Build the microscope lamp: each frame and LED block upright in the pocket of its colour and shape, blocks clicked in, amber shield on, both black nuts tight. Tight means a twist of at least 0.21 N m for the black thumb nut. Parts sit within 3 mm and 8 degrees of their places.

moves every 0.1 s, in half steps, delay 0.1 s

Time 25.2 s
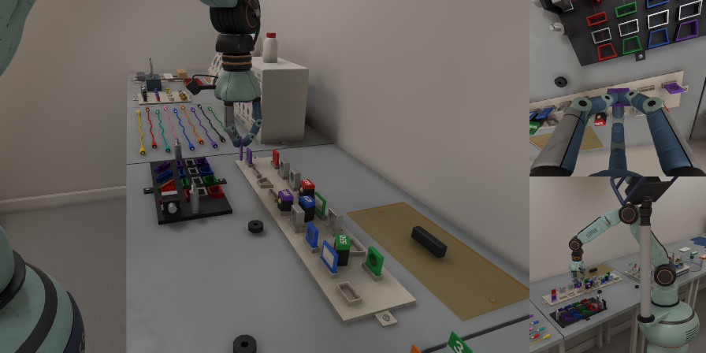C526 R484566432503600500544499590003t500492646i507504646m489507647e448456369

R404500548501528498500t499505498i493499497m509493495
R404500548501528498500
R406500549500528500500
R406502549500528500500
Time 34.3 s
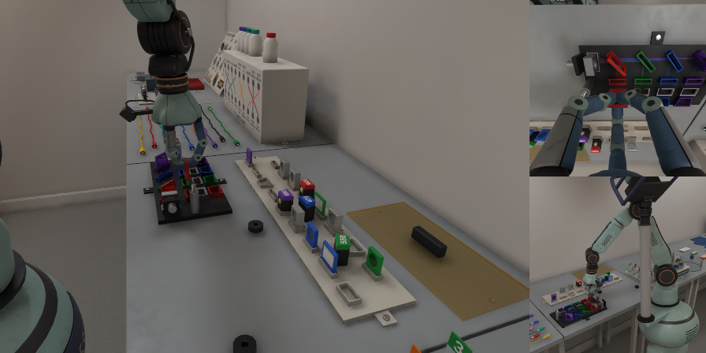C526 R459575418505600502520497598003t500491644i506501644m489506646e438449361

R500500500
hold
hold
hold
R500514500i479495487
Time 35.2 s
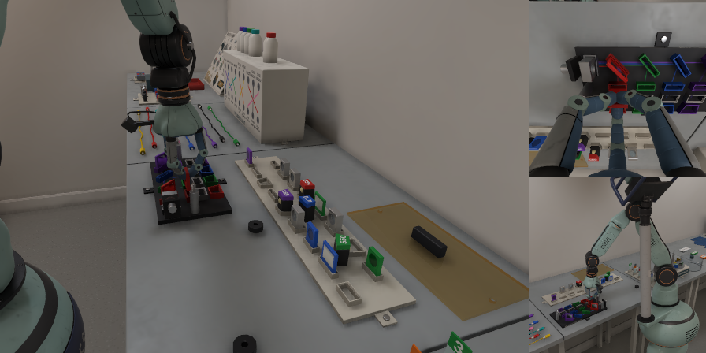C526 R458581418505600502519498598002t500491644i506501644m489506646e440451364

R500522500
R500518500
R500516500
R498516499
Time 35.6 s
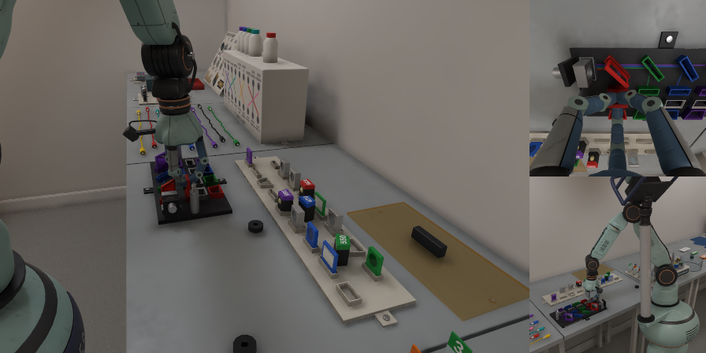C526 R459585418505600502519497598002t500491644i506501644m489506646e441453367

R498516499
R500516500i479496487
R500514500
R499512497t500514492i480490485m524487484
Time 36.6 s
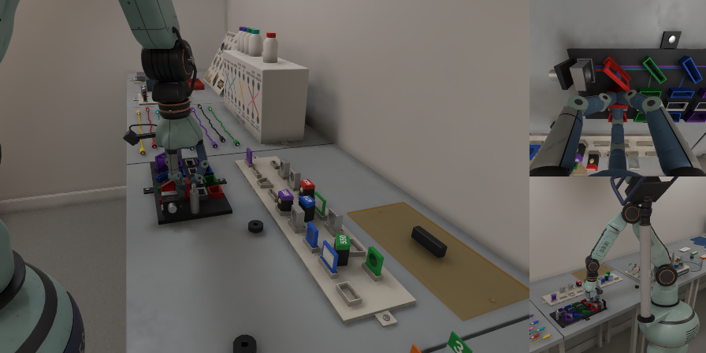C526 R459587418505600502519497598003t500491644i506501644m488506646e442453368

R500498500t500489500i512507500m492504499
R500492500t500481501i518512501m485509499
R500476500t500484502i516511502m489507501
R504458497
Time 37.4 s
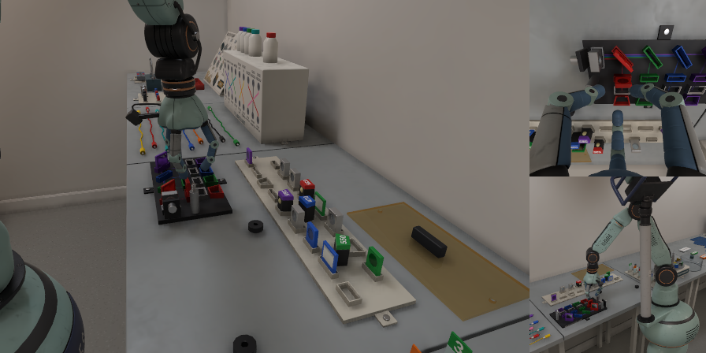C526 R463574416504600502520497598044t500470647i525514646m474515647e440448359

R588496463499504502500
R590500462499504502500
R590500459
R590500459497502501500
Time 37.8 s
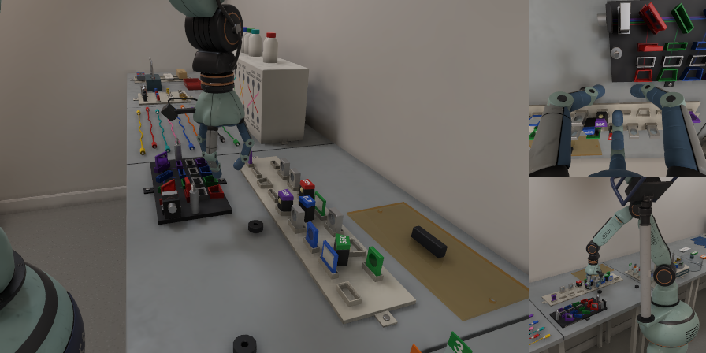C526 R482572408502600501522498597044t500470647i526515646m474515647e446449356

R589500461
R589502461499502502500
R589504461499504502500
R586508462
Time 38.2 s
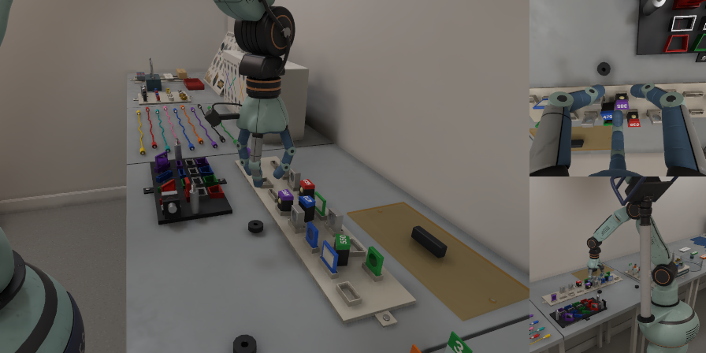C526 R502572400500600501523499597044t500470647i526515646m474515647e454452355

R572522468
R553536476500502500500
R529532488
R509518496
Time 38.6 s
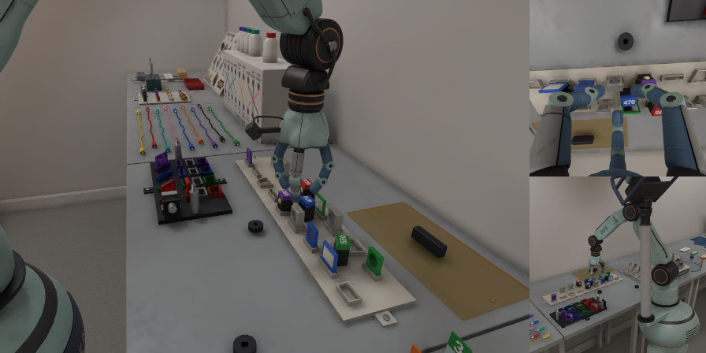C526 R518576394499600500525500597044t500470647i526515646m474515647e464458355

R500506500
hold
hold
hold
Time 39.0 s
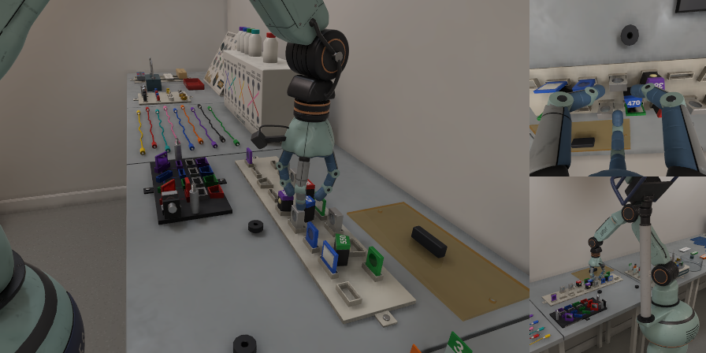C526 R519579393500600500525500597044t500470647i526515646m474515647e466459356

hold
R500516500t500505500i496498500m505497499
R501532498
R501534498t500505500i496498500m505497500
R500524500t500505500i496498500m504498500
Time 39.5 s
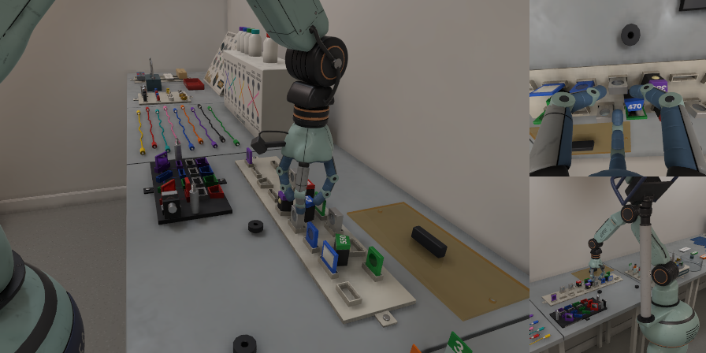C526 R519582393500600500525500597038t500474647i524514646m477513646e467461357

R500512500t500505500i496498500m504498500
Rt500499500i501500500m505498500
Rt500499500m504498500
Rm504497500
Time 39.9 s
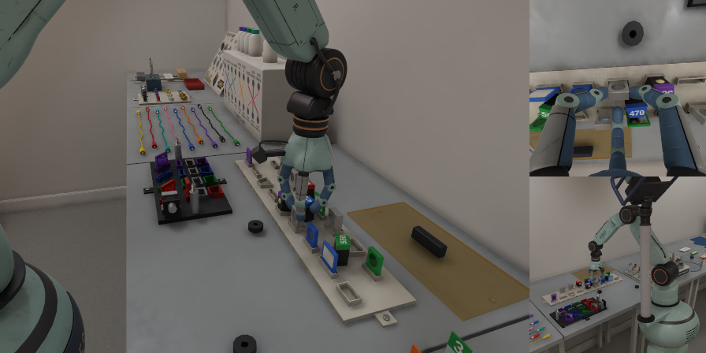C526 R519585393500600500525500597032t500476647i522514647m481511647e468462357

Ri500499500m504497500
Rm504497500
Rm505498500
Rm505498500
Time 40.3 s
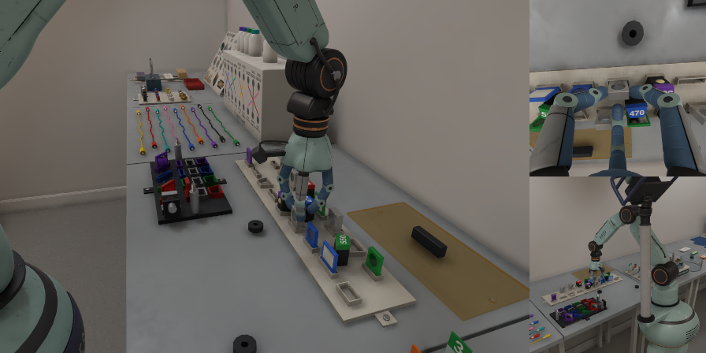C526 R519586393500600500526500597030t500475647i523514647m485508647e468462357

Rm505497500
Rm505497500
Rm505497500
Rm505497500
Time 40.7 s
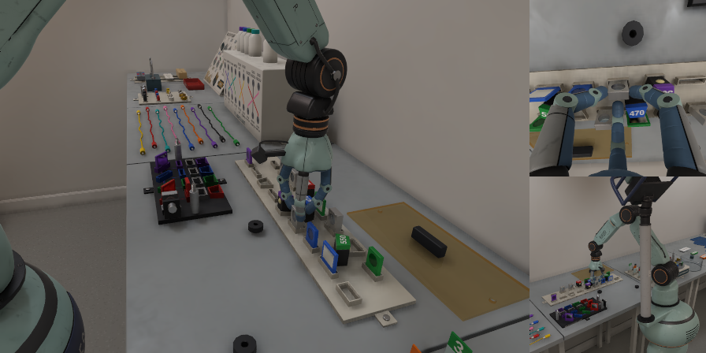C526 R519585393500600500526500597026t500475647i523514647m490506647e468462357

Rt500504499i496497499m503498498
Rt500507498i492495497m506497496
Rt500508497i491494496m506496495
Rt500508497i491494496m506496496
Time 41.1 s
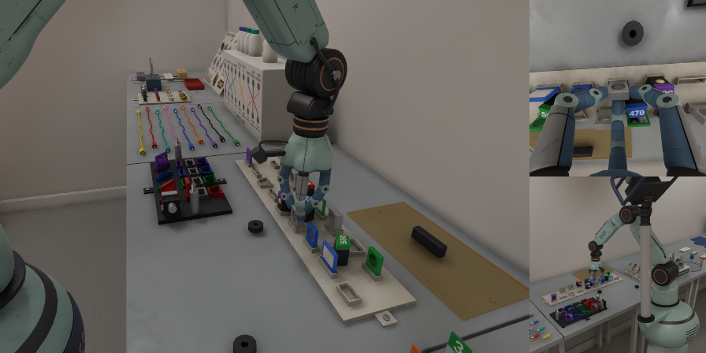C526 R519586393500600500526500597020t500477647i522513647m496503646e468462357

hold
Rt500506498i493494498m504498498
R500496500t500505498i494495498m503499498
R500478500
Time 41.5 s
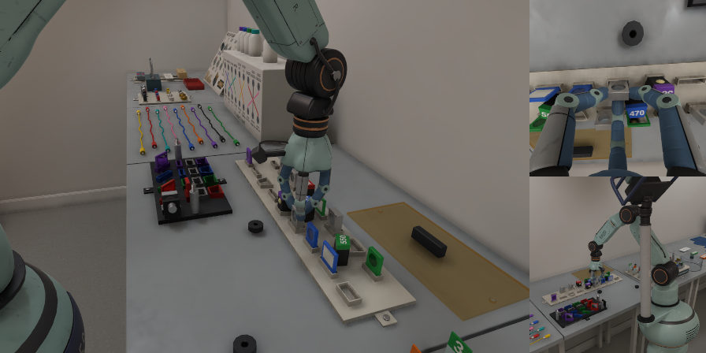C526 R519586393500600500525500597019t500477647i521513646m496502645e468462357

R499454502m503498498
R495430504
R486418509
R460430524499500502500
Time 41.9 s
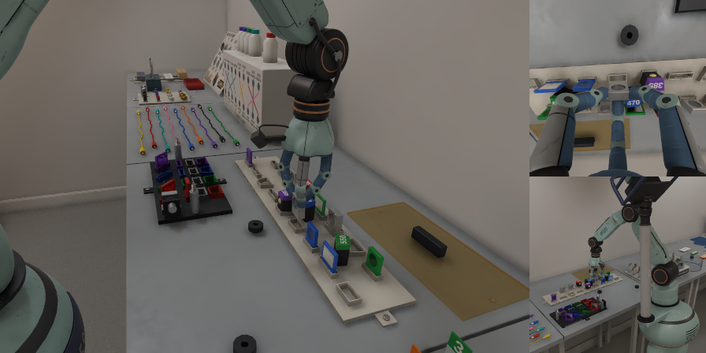C526 R519576393500600501525500597019t500477647i521514647m496503645e464458355

R433456541t500506498i493494497
R417480549499500502500i493493497m504498498
R414494551t500507497i492492496m505497497
R414500551498500504500
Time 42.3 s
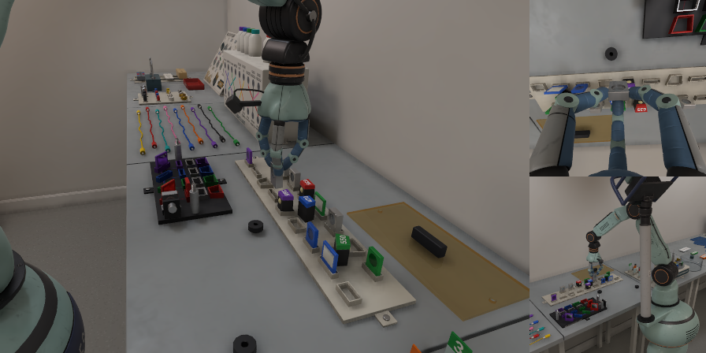C526 R506566401499600500525500597019t500477647i521513647m496503645e454452354

R413500553
R414500551501500503500
R414502551501500503500
R415510552500500504500
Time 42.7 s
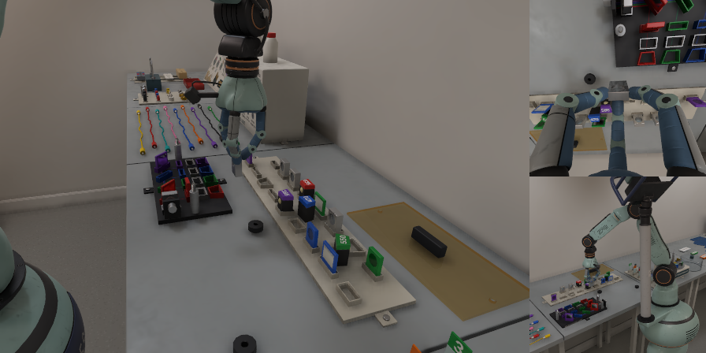C526 R486566411498600499526501597019t500477646i521513647m496502645e447450356

R420522548
R445544532
R471560516
R492546507
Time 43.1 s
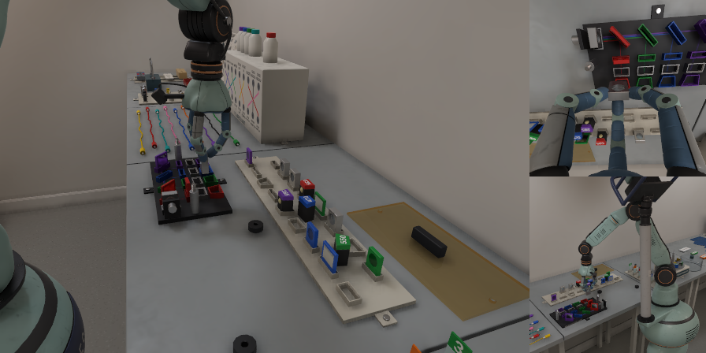C526 R471569420497600498526502597019t500477646i521513647m496502645e444451363

R499524502
R501508498m504498498
hold
hold
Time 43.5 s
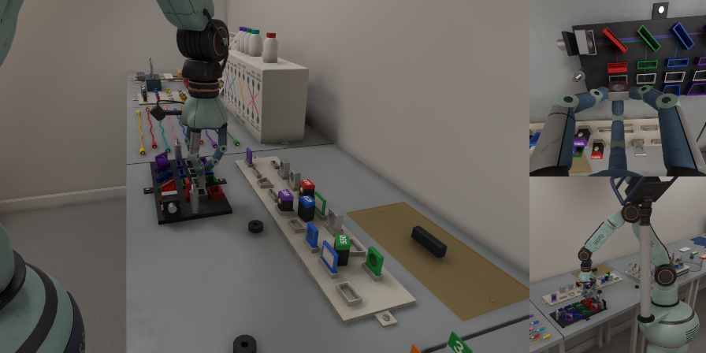C526 R469578421496600498526502597019t500477646i521513647m496502645e446454366

hold
hold
R499512502501498503500
R499522502501496503500
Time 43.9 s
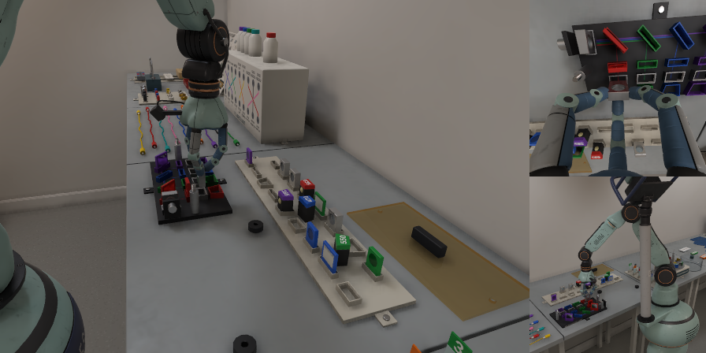C526 R469578421496600499525502597019t500477646i521513647m496502645e446454366

R500524500
R501520498
R500516500
R500516500
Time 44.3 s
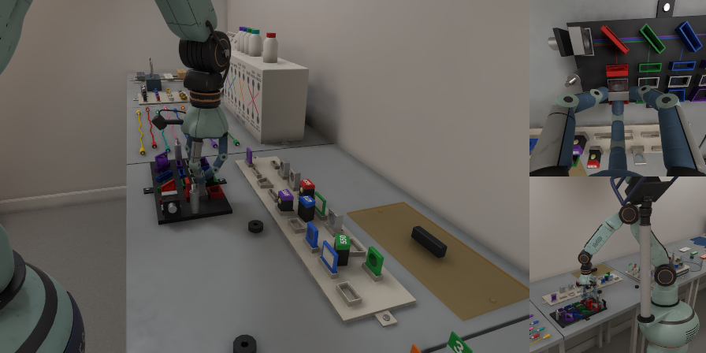C526 R469583421495600499524502597019t500477646i521513647m496502645e447456369

R500516500
R500512500
R500506500i492491495m504499498
hold
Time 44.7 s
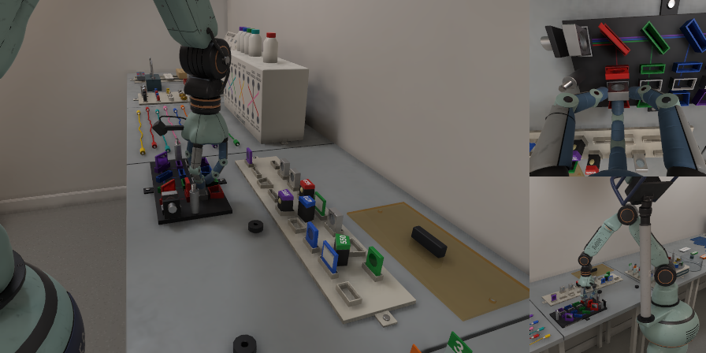C526 R469585421495600499524502597019t500477646i521513646m496502645e448457371

hold
R500500500t500504499i496496498m502499499
R500498500t500501500i500500501m500500501
Rt500498500i502501500m498501500
R500498500t500496500i503502500m496502500
Rt500489500i509505500m484509500
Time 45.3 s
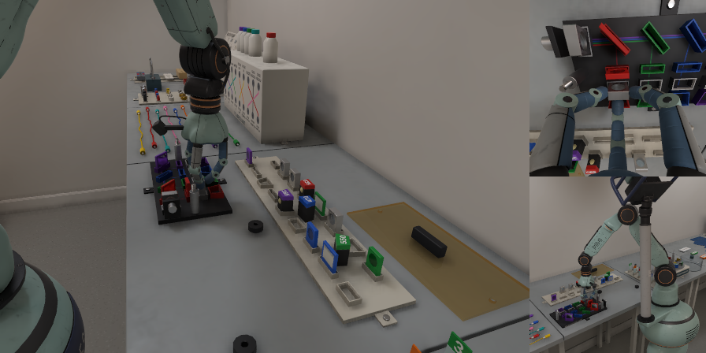C526 R469585421495600499524502597022t500475647i522514647m495503646e448457370

R500494500t500489500i509505500m479512501
R500476500t500496500i504502500
R504458500t500502500i498498500
R526446498500498500500
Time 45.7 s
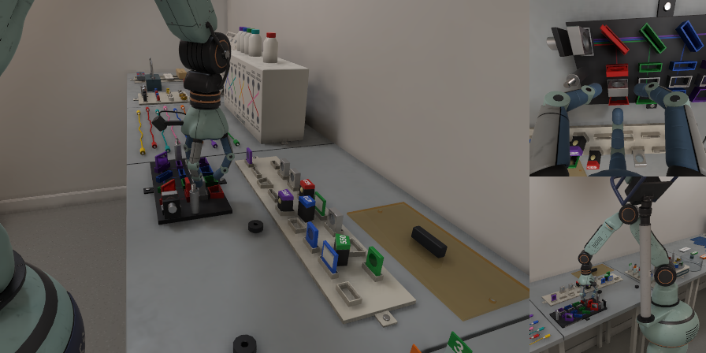C526 R469582421495600499524502597048t500466647i530518647m477514646e447456369

R553444499i498498500m498501500
R576464498499498497500
R592486497
R599498496499498497500
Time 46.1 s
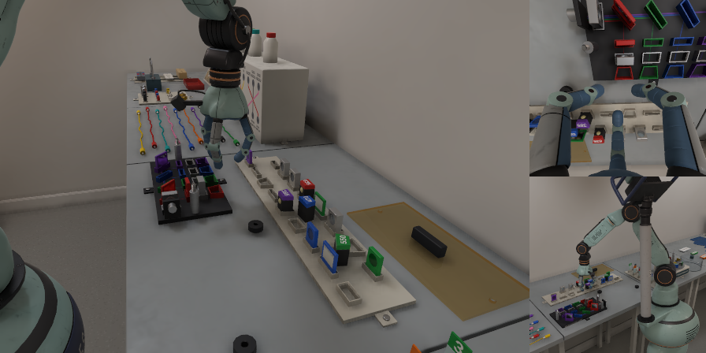C526 R482572421496600499522502597046t500469647i527516647m474515646e448454364

R600500495
R598500495502498496500
R598502495
R596504495500498496500
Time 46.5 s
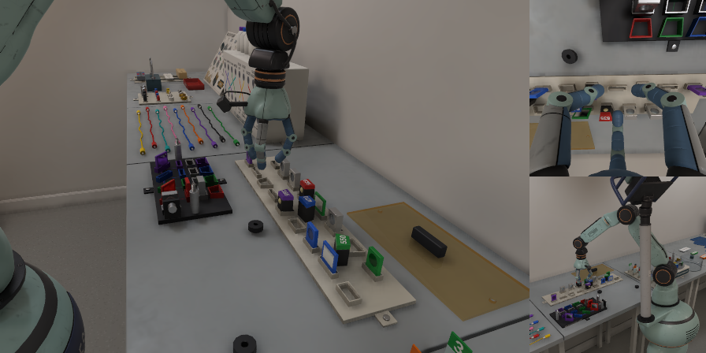C526 R503572421497600500521501598046t500469647i527516647m474515646e458459366

R595508496
R579522497
R558536497501500498500
R532532499502498496500
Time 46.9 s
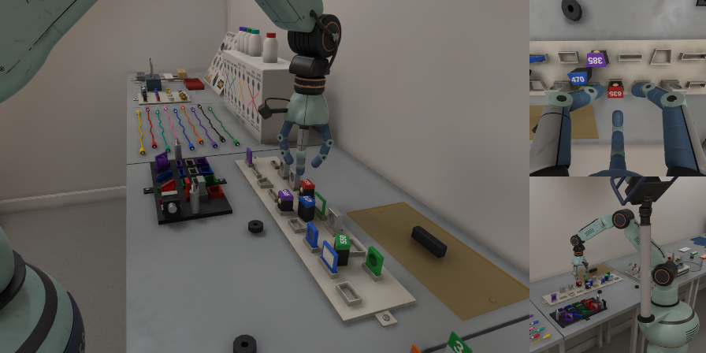C526 R522575420498600499520501598046t500469647i527516647m474515646e468468369

R512518499
R500506500
hold
hold
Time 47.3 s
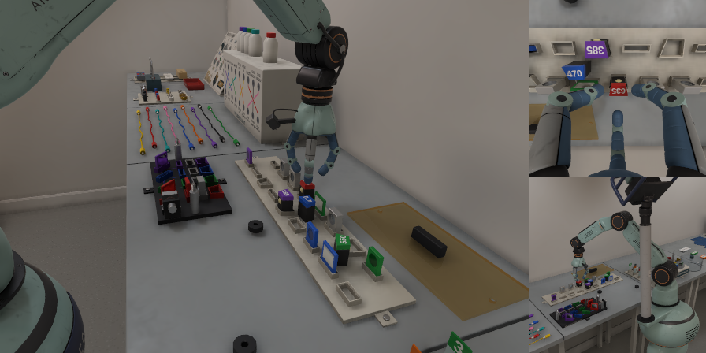C526 R525579420500600500519500598046t500469647i527516647m474515646e471471370

hold
hold
R500520500t500506500i495497500m504498500
R499538502
R499536502t500506500
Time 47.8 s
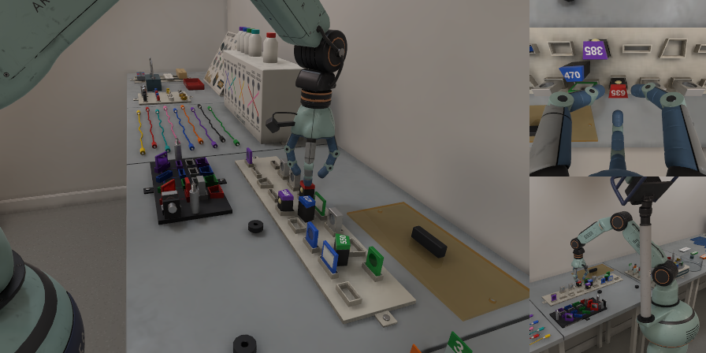C526 R525582420500600500520500598041t500472647i525514647m475514646e471472370

R500524500500502500500t500506500i495497500m504498500
Rt500505500i495497500m504498500
R500504500500500500500t500506500m504498500
R500500500t500501500i499500500m504498501
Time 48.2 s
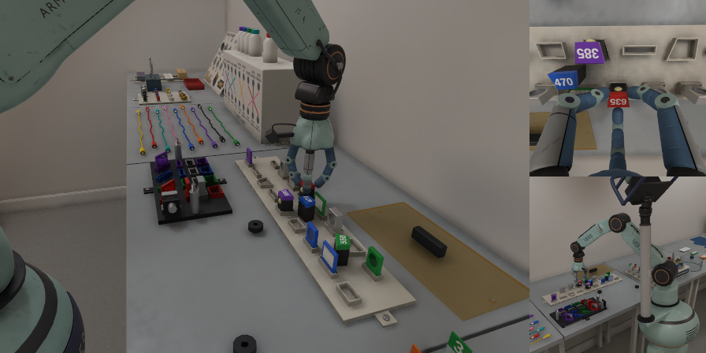C526 R525586420500600500520500598030t500478647i520512647m480512646e472475372

Rm504498500
Rm504497500
Rm505497499
Rm504497500
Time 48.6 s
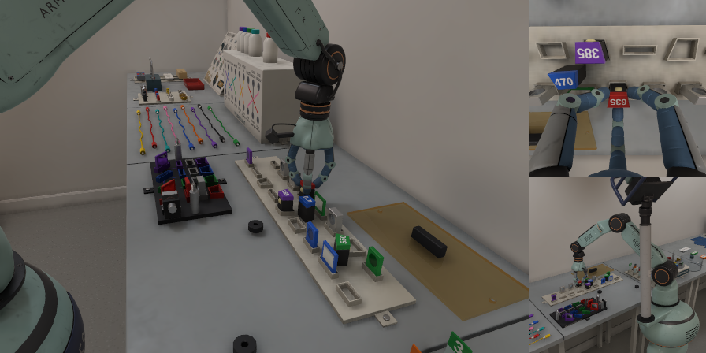C526 R525586420500600500520500598027t500478647i520512647m484509647e472474372

Rm504497500
Rt500505498i494496498m504498498
Rt500513494i484490492m513493492
Rt500520490i476486485m521488485
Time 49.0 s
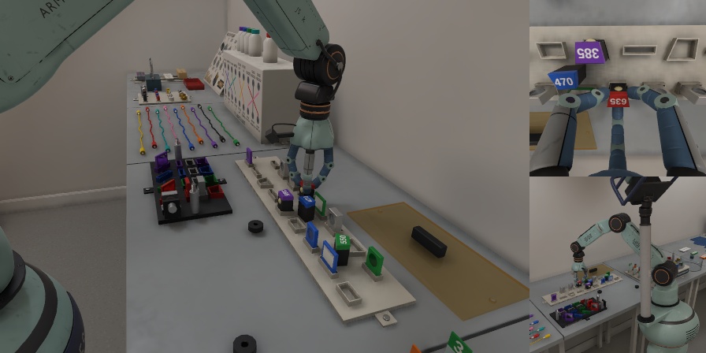C526 R525586420500600500520500598023t500479647i520512647m487508647e472474372

Rt500521489i474485483m523487483
Rt500517492i479487488m518490489
hold
R500496500i480487488
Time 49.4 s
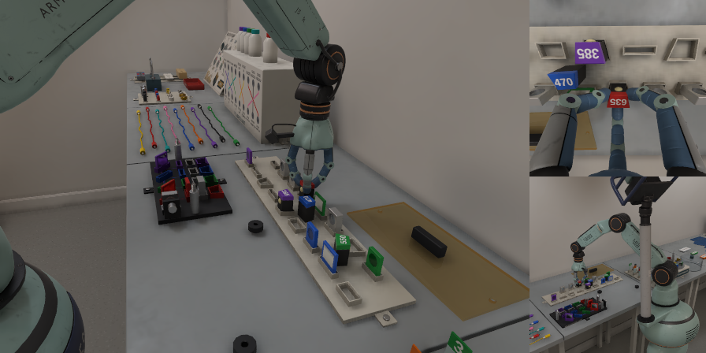C526 R525586420500600500520500598021t500481646i518512646m488507645e472475372

R500474500
R497450501
R490424502
R476412503499500502500t500519491i478485486m520489486
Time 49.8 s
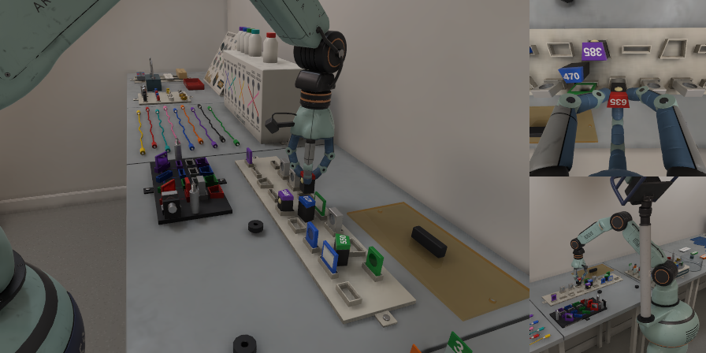C526 R525581420500600500520500598021t500481646i518512646m488507645e471472370

R444432504t500521489i475483484m523487484
R412464507499500502500t500523488i473482482m525486482
R397486511498500504500i473481481
R395496510
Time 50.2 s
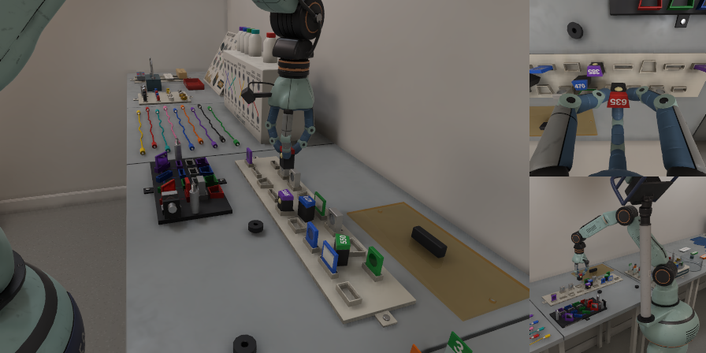C526 R510566421499600500520500598020t500481646i518512646m488507645e461462366

R395500510500500504500
R393502509
R393510509498500504500
R405524508498498504500
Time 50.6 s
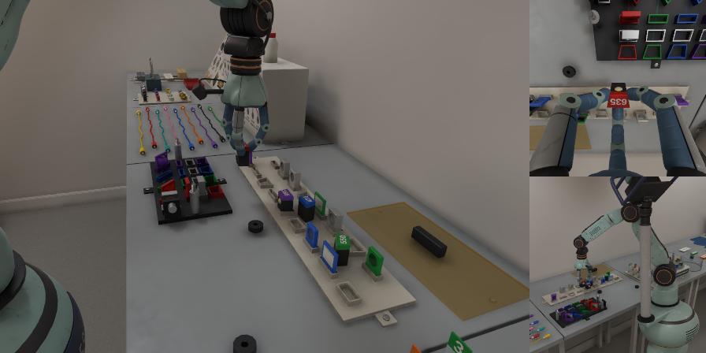C526 R486567423497600499520501598020t500481646i518511646m488507645e451455364

R438550506
R471570503501500503500
R491556500
R498528499
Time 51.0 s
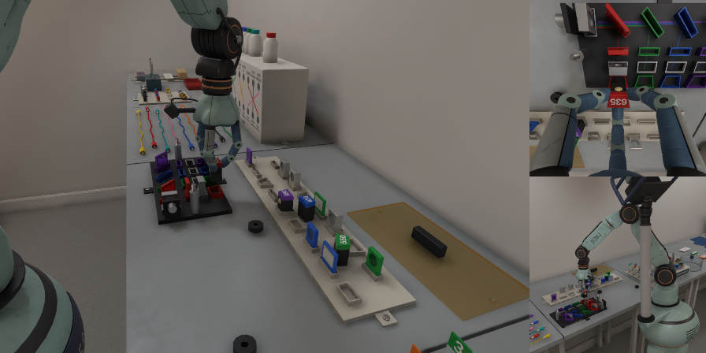C526 R475578424496600498520502598020t500481646i518511646m488507645e448455368

hold
R500502500t500517491i480484487m518490488
Rt500516492i481485488m517491489
hold
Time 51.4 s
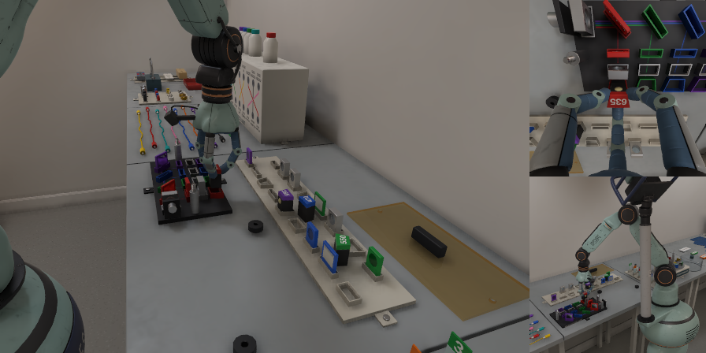C526 R474580423496600499520502598020t500481646i518511646m488507645e449457369

hold
R501508498t500520490i477484485m520489486
R501518498499498502500t500525486i471480479m526485480
R500520500t500526485i470479477m527485479
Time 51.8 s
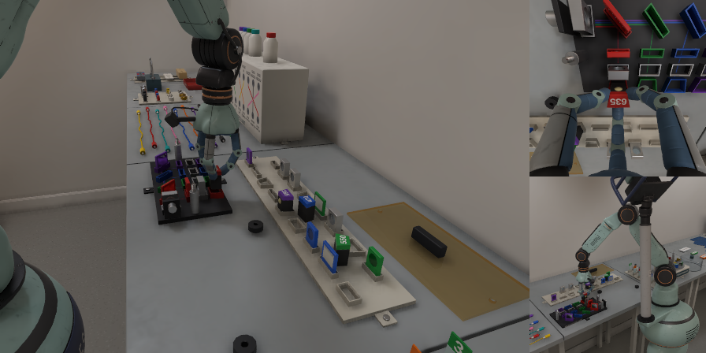C526 R475582423495600499519502598020t500481646i518511646m489507645e449457370

R500516500500500500500
R498514499i469479477
R500514500
R500514500
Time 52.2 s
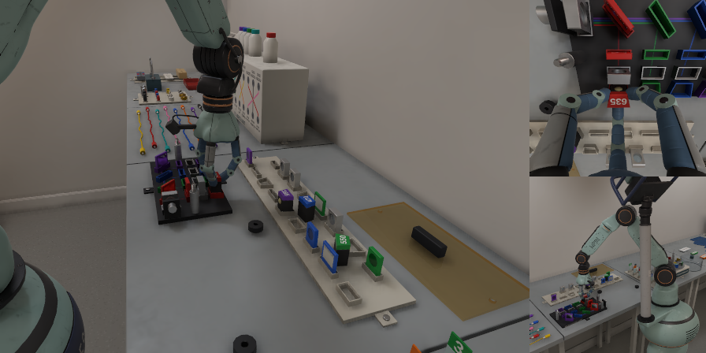C526 R474585423495600498519503598020t500481646i518511646m489507645e451459372

R500514500
R500516500t500529483i466477473m529483476
R500522500t500532480i462476468m532481472
R500524500t500534477i460474463m535479467
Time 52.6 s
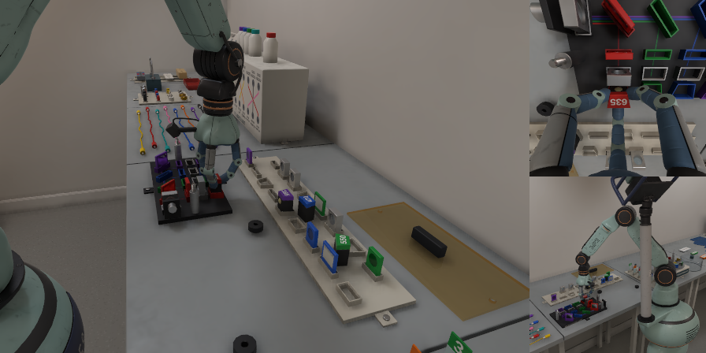C526 R475587423495600499519502598019t500481646i519511646m490507644e451460372

R500528500i459476464m535479465
hold
Rm535479466
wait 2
R497512501t500518491i476486486m520488486
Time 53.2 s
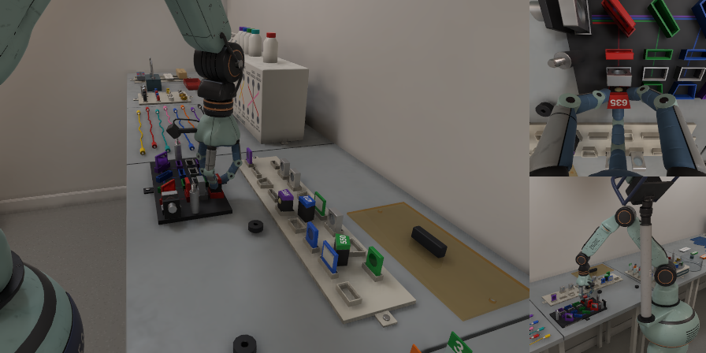C526 R475587423495600499519502598019t500482645i518511645m490507643e452460373

R497500501t500499500i499500500m501500500
R500498500t500498500i501501500m499501500
R500498500t500497500i503502500m498502500
R500496500t500495500i504502500m492505501
